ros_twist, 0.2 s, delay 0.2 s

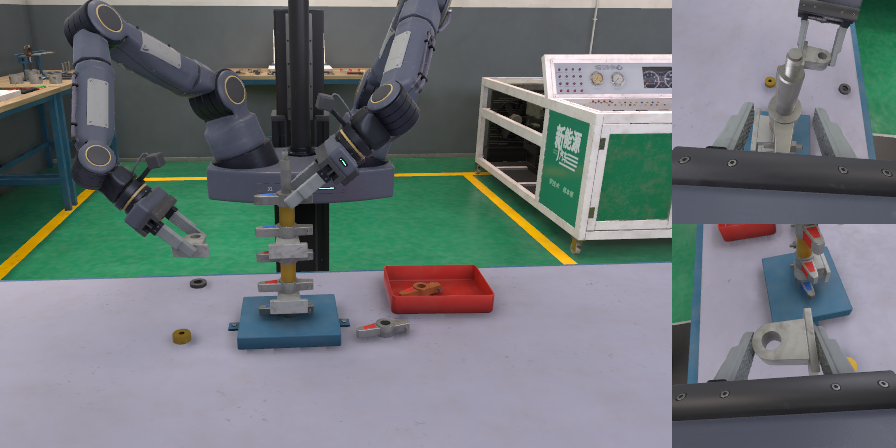R 509 -203 146, 8 76 -65, 99 -10 0, 60. L 570 -17 256, 2 -77 -64, -100 -3 0, 62. Base. Camera 1557 -2 548, -94 6 -33, 6 100 0

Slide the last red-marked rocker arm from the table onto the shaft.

right_twist: {linear: {x: 0.048, y: 0.052, z: 0.220}, angular: {x: 0.03, y: 0.00, z: 0.06}}
right_gripper: {position: 0.051}
left_twist: {linear: {x: 0.011, y: 0.172, z: -0.050}, angular: {x: 0.01, y: 0.01, z: 0.05}}
left_gripper: {position: 0.062}
cmd_vel: {linear: {x: 0.000, y: 0.000}, angular: {z: 0.00}}
